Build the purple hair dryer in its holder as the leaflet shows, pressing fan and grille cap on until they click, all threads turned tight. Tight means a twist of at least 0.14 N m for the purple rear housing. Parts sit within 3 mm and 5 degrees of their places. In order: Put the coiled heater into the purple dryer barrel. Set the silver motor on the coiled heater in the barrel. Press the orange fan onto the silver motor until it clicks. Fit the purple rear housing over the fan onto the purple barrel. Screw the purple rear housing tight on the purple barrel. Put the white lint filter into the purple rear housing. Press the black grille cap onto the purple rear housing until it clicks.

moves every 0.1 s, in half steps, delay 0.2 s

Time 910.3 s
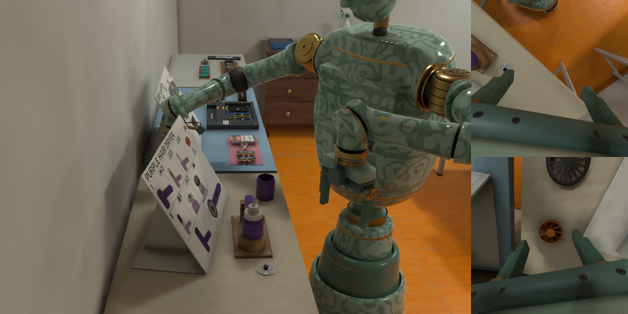C525 R449685626499600501543502410070e500620675 L560642489501600500558500418110e626587459

R502538500
R502522500
hold
R500500500
hold
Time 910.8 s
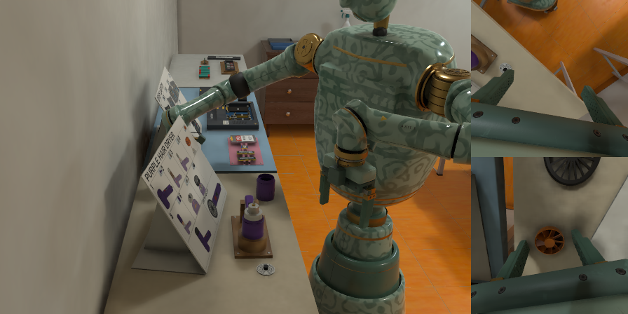C525 R449694625499600500543501410070e501624673 L560642489501600500558500418110e626587459

R500500500500500500466
hold
R502498500
hold
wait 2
R500474500
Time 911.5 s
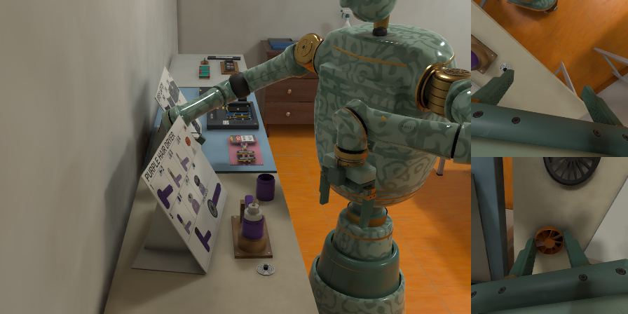C525 R449694625499600500543501410044e501624673 L560642489501600500558500418110e626587459

R500446502
R510424515
R523418527
R541428538500498498500
R555442540
